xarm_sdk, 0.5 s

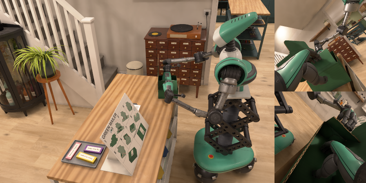R 489 -54 816, 1 1 -100, -19 98 1, 76, tips 15 0 124, 21 92 125, 4 91 125, -13 92 122, -27 92 108. L 457 85 898, 13 -70 -70, -12 69 -72, 63, tips 15 -8 124, 21 -85 126, 4 -87 125, -13 -86 122, -28 -88 109. Base. Camera 248 1603 1884, 25 -80 -55, -96 -26 -6
right.set_servo_cartesian([488.5, -53.7, 816.3, 179.6, 0.7, -169.3])
right.set_gripper_position(673)
right.move_thumb(14.9, 0.3, 123.9)
right.move_index(21.0, 91.8, 124.9)
right.move_middle(4.1, 90.9, 124.6)
right.move_ring(-13.0, 92.1, 121.8)
right.move_little(-27.4, 91.9, 108.2)
left.set_servo_cartesian([457.0, 85.3, 897.9, -134.3, 0.0, -169.7])
left.set_gripper_position(556)
left.move_thumb(14.7, -8.2, 124.3)
left.move_index(21.1, -85.0, 125.6)
left.move_middle(3.9, -87.0, 125.1)
left.move_ring(-12.7, -86.3, 121.8)
left.move_little(-27.7, -88.5, 109.5)
base.move(0.0, 0.0, 0.0)

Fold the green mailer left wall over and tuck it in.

right.set_servo_cartesian([488.8, -56.0, 801.3, 181.1, -0.2, -169.5])
right.set_gripper_position(536)
right.move_thumb(14.8, 7.8, 125.3)
right.move_index(21.0, 90.7, 125.9)
right.move_middle(2.4, 90.3, 126.8)
right.move_ring(-13.0, 92.3, 121.8)
right.move_little(-28.4, 92.7, 108.0)
left.set_servo_cartesian([463.2, 72.5, 881.5, -145.2, 0.2, -169.3])
left.set_gripper_position(581)
left.move_thumb(14.7, -7.4, 124.3)
left.move_index(21.1, -85.9, 125.6)
left.move_middle(3.9, -88.9, 125.0)
left.move_ring(-12.7, -87.3, 121.8)
left.move_little(-27.7, -89.1, 109.6)
base.move(0.2, -0.2, 0.0)
